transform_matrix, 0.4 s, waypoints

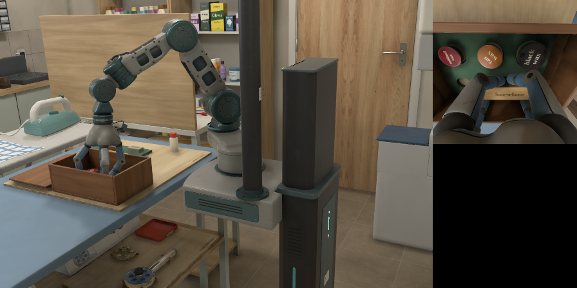R 421 215 65, -1 14 -99, -73 68 11, 59, tips 0 -13 158, 19 0 157, 0 66 158, -65 0 157. Base. Camera -558 1188 584, 48 -82 -31, -87 -49 -4
matrix: -0.688 -0.726 -0.010 0.421 -0.719 0.680 0.144 0.215 -0.098 0.106 -0.989 0.065; gripper: 0.059; thumb: 0.000 -0.013 0.158; index: 0.019 0.000 0.157; middle: 0.000 0.066 0.158; ring: -0.065 0.000 0.157
base: 0.000 0.000 0.000

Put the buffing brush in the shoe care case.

matrix: -0.695 -0.719 -0.013 0.419 -0.712 0.685 0.152 0.218 -0.100 0.115 -0.988 0.056; gripper: 0.044; thumb: 0.000 -0.007 0.155; middle: 0.000 0.060 0.158; ring: -0.058 0.000 0.157
